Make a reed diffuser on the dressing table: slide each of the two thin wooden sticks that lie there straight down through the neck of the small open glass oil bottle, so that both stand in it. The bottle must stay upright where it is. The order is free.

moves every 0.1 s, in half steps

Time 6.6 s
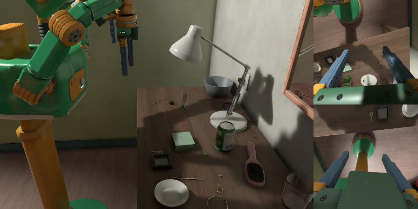C529 R475573452500600501487501401080e439532422 L457563518501600500513500599080e418530539

R498500498 L498500498
R498506498 L498506498
R496520498e500518500 L498518498e500518500
R496534498e500536500 L498534498e500536500
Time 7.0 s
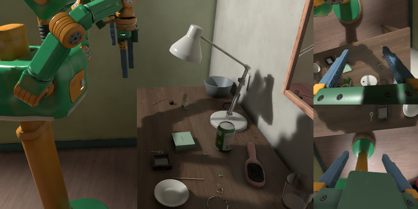C529 R475576452500600501487501401080e439533422 L457567518500600500513500599080e418532540

R498544498e500542498 L498544498e500544502
R498548498e502540496 L498546498e500542504
R498544498e500540496 L496542498e500540502
R498534496e500540502 L496534498e500538498
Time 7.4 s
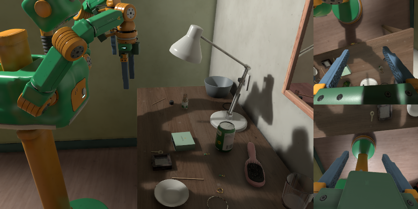C529 R475586452500600501486501401080e439542421 L457576518500600500513500599080e418541540

R496520496e501538508 L498522498e503532492
R496508498e501520508
hold
hold
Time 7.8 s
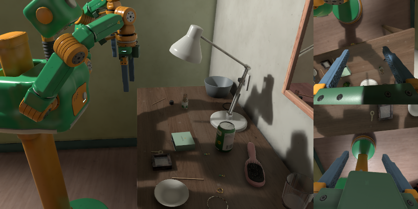C529 R475587452500600501486501401080e439547422 L457578518500600500513500599080e418545539

hold
hold
hold
hold
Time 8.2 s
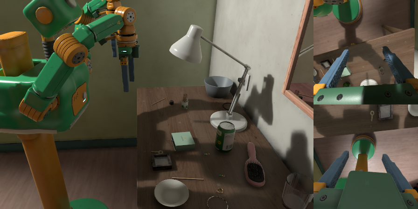C529 R475588452500600501486501401080e439547422 L457578518500600500513500599080e418545539

hold
L498502502500494500500
L499504508502486498500
L501506516502476498500
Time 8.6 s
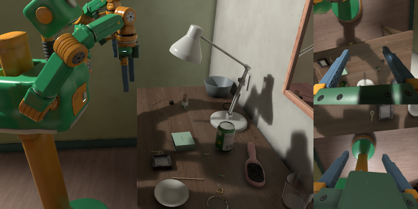C529 R475588452500600501487501401080e439547422 L457579520501600501505499600080e418545540

L504510526502466498500e501510514
L506516534504456498500e503514520
L507520540506448498500e499516518
L505524544506440498500e497518520
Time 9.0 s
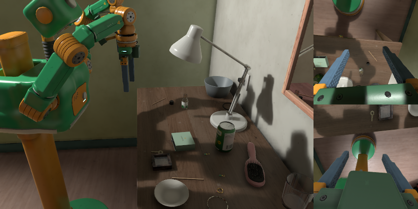C529 R475588452500600501486501401080e439547422 L459583528502600503469498595080e418548544

L506528550508430497500e498520522
L506534554510424495500e498524524
L504540556510418495500e498528528
L504544560510414493500e500532528
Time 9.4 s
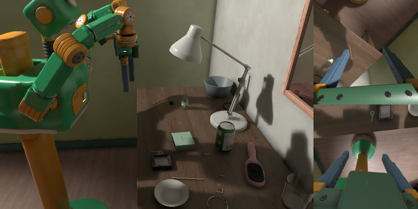C529 R475588452500600501487501401080e439547422 L461591541501600509420495560080e417554549

L504548558511410491500e500536528
L504552556513408491500e504538526
L506556552515408489500e506538526
L507560548517406487500e508542526
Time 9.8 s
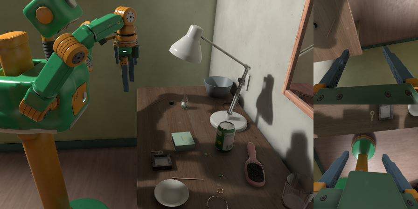C529 R475587452500600501487501401080e439547422 L462604553498598518400500493080e418562555

L509560543517408483500e512546523
L513560537519410479500e513546519
L518560527518414475500e515548517
L521558519518418471500e519548515
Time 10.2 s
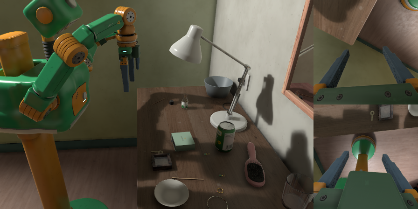C529 R475588452500600501486501401080e439547422 L466617561498596529429519432080e421573560

L525554512516422469500e523546510
L530552504514426465500e523548508
L534546496513432459500e524546504
L539540485511436455500
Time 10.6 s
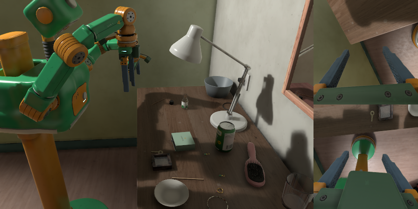C529 R475588452500600501486501401080e439547422 L472628563504592538476538411080e426583562

L541536479507440455500
L540530475501446454500
L542524469497454454500e522528496
L542518465495458454500e526526494
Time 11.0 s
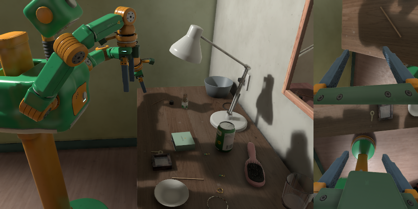C529 R475588452500600501487501401080e439546422 L482635558517588545528539412080e432591561

L539512463493462456500e526522492
L535508461491468459500e523520490
L531506464489472463500e516516495
L528504466488478467500
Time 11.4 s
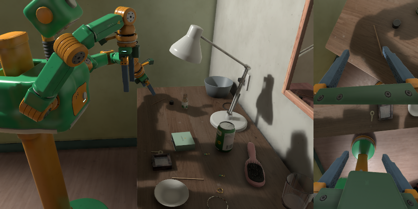C529 R475588452500600501487501401080e439547422 L491638549534582546562518423080e437596559

L522502468488482471500
L516500473488486477500
L513498479491490485500
L507498485495492488500
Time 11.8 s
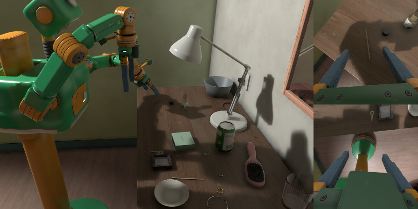C529 R475588452500600501487501401080e439546422 L495638544542579544571502430080e440599557

L503500492
L500500496498500498500
hold
hold
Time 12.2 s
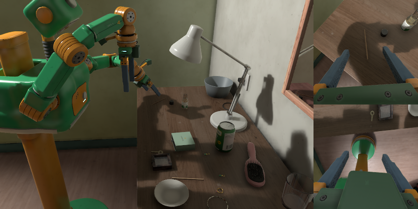C529 R475588452500600501487501401080e439546422 L496638544543579544572500430080e440600557

hold
hold
hold
L496498498
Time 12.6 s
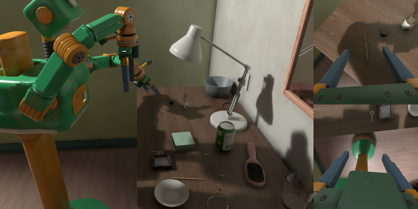C529 R475588452500600501487501401080e439546422 L496638544543579544572500430080e440600557

hold
hold
hold
L502524502500498500460
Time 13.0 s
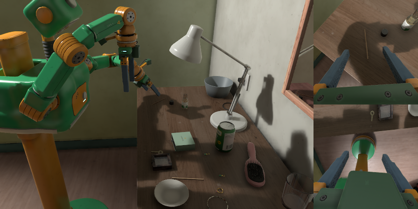C529 R475588452500600501487501401080e439546422 L495638544543579544572500430076e440599557

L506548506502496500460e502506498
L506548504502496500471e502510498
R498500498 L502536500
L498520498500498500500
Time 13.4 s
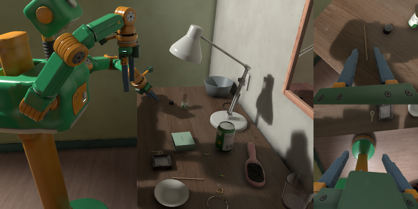C529 R475587452500600501486501401080e439546422 L497648545542579546573501432036e440602557

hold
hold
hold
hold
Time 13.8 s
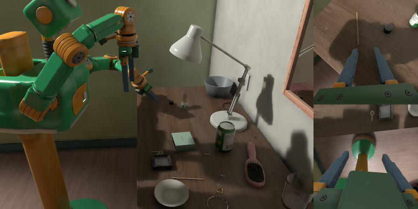C529 R475587452500600501486501401080e439546422 L497648545541579546574501433036e440602556

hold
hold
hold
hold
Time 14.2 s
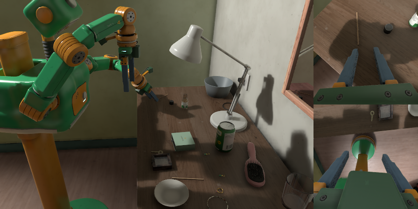C529 R475587452500600501487501401080e439546422 L497648545541579546574501433036e440602557

hold
L498498500
L500500504
L501500508
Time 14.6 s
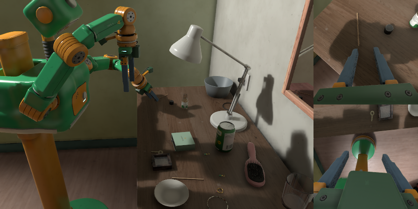C529 R475587452500600501487501401080e439546422 L497648546541579546574501433036e440602557

L501500508
L503500508
L503500510
L501500510498500498500
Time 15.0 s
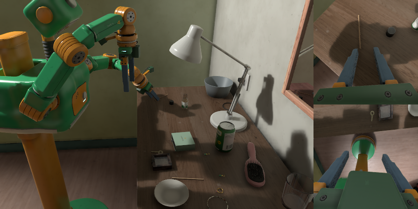C529 R475587452500600501487501401080e439546422 L498649548541579546574500433036e439601557

L501502508
L501502508500500500500
L501500508
L501500508
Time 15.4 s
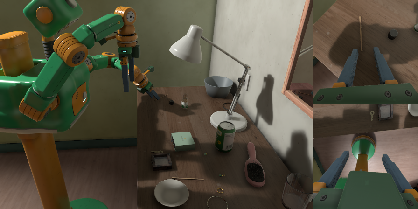C529 R475587452500600501487501401080e439546422 L499649550542579545574500433036e437600558

L501500510
L501500510
L503500508
L503500510
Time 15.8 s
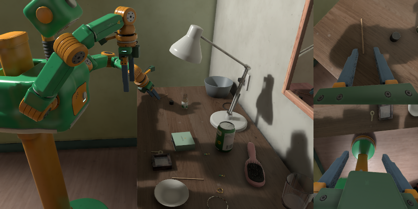C529 R475587452500600501487501401080e439546422 L499649553542579545574500433036e437599559

L501500510
L501500508
L501500508
L501500508
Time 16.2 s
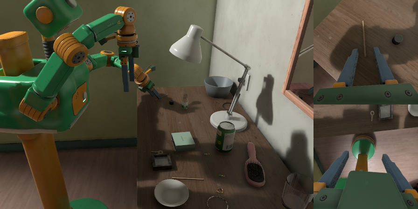C529 R475587452500600501487501401080e439546422 L500649555542579545574500433036e436598559

L501500510500500500480
L500504506
L500508502
L498510498
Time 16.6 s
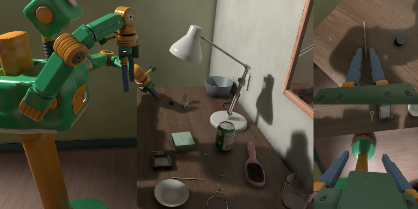C529 R475587452500600501487501401080e439546422 L501651557541579545574500433016e435598559

L498510498
L498508498
L498508498
L498510498
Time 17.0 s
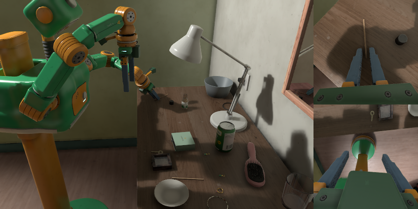C529 R475587452500600501487501401080e439546422 L501653556542579545574500432016e435598559

L498510498
L498510498
L498510498
L498500498
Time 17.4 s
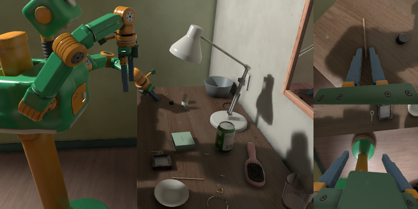C529 R475587452500600501487501401080e439546422 L501654556542578546574500433016e436599559

hold
hold
hold
hold
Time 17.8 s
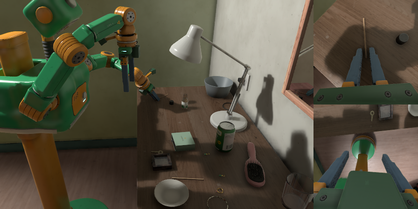C529 R475588452500600501487501401080e439546422 L501654556542579545574500433016e435599559

hold
L498500498500500500484
hold
hold
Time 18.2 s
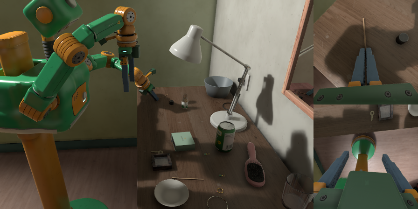C529 R475587452500600501487501401080e439546422 L501654556542579545574500433003e435599559

hold
L498488500
L498466500
L498460500
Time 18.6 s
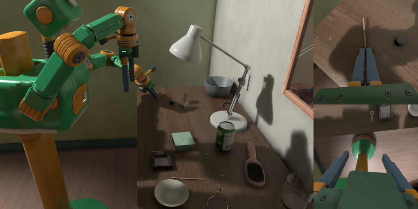C529 R475588452500600501487501401080e439546422 L500650556542579545574500432003e435598559

L498478498
hold
hold
hold
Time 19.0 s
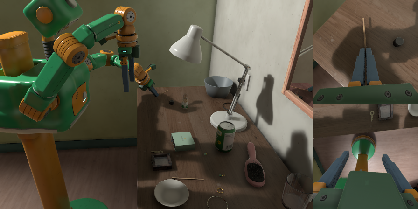C529 R475587452500600501487501401080e439546422 L500648556542579545574500433003e435597560

hold
L502486496492494499500
L508472493484488497500
L513462489480482495500
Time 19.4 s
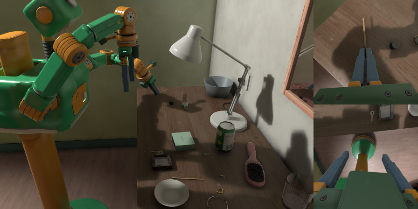C529 R475587452500600501487501401080e439546422 L501645556540581542577495436003e435596559

L517454485476478496500
L519452483474478496500
L521452478473478494500
L521452478473478494500
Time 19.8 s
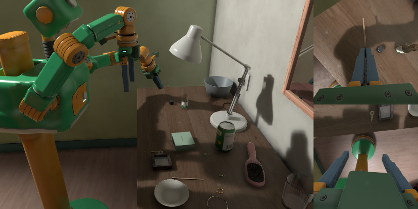C529 R475587452500600501487501401080e439546422 L506635552537588531586480452003e441597557

L522454476473478494500
L524456474473478494500
L524458474474478496500
L526458474476478496500
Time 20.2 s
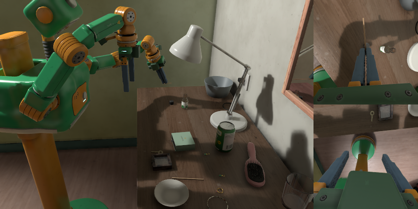C529 R475587452500600501487501401080e439546422 L512625546535592515592469476003e449597552

L526460474473478494500e531478480
L524462474473478494500e523472484
L524462474473478494500e519476485
L526466474473478494500e521474486
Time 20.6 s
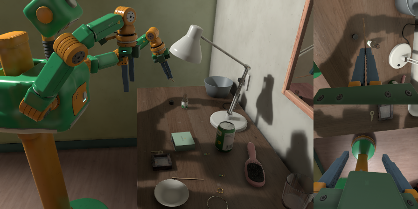C529 R475587452500600501487501401080e439546422 L517617541537593504593464496003e455592548

L526468474473478494500e517476483
L526470476473478494500e515482483
L524472476472478494500
L523474478472478494500
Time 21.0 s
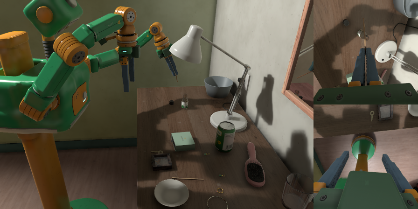C529 R475587452500600501487501401080e439546421 L524610535541591488590463523003e459587544

L523476480473478494500
L523478480473478494500
L521482482473478494500
L517484487472476494500
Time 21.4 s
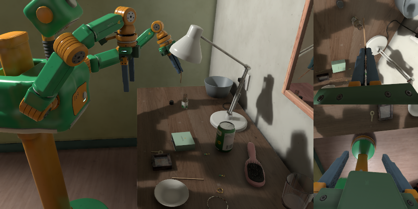C529 R475587452500600501487501401080e439546421 L529606531547585477583467546003e461586542

L517488487472478494500
L515492491474478496500
L512494493474478496500
L510498495472478494500
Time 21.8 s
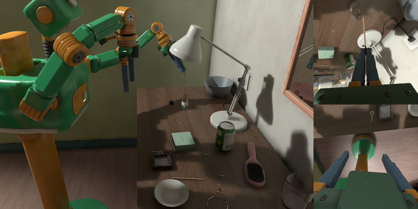C529 R475587452500600501487501401080e439546421 L533604530555578469572476565003e460587543

L508502497472478494500
L506504502472480494500
L504506504472480496500
L500510506474480496500
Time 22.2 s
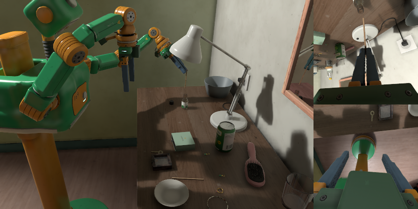C529 R475587452500600501487501401080e439546421 L535605531562569463561488579003e456593546

L499512508476480496500
L497512508480484497500
L495510508486490499500
L496504504494496498500
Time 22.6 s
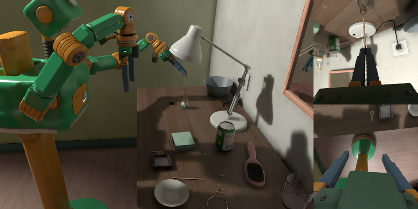C529 R475587452500600501487501401080e439546421 L535608533569561461550500587003e451598550

L498500498498498500500
Le506506494
hold
hold
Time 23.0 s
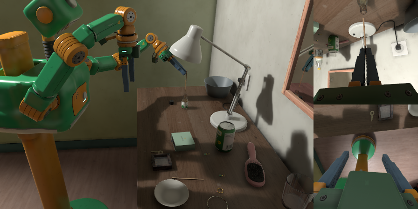C529 R475587452500600501487501401080e439546422 L535608533569561461549500587003e452599550

hold
L496500498
hold
L498500498
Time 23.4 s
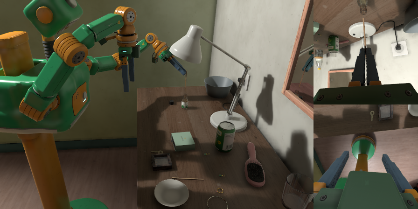C529 R475587452500600501487501401080e439546422 L535608533569561461549500587003e451599550

L500508500
L500516500
L498518500
L498516498
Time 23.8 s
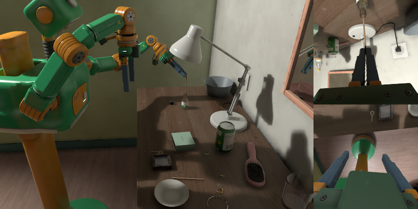C529 R475587452500600501487501401080e439546422 L536611534569561461549500587003e451600550

L498516498
L496518498
L496522498
L498528498
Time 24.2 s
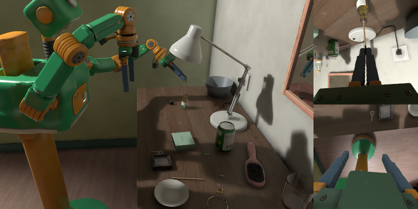C529 R475587452500600501487501401080e439546422 L536615533569561461549500587003e449602551

L498534498500500502500
L498536496502500504500
L498538496504500504500
L500536496504500504500
